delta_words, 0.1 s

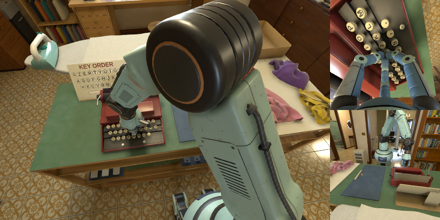R -141 623 322, -1 99 13, -78 7 -62, 5, tips 0 -11 146, 10 5 147, -8 5 146. Base. Head -8 56. Camera 1515, 0 83 56, 100 0 0

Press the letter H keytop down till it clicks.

R down 5 tipaway 1 close 5t500504500i495498500m504498500 B500500500 E500499
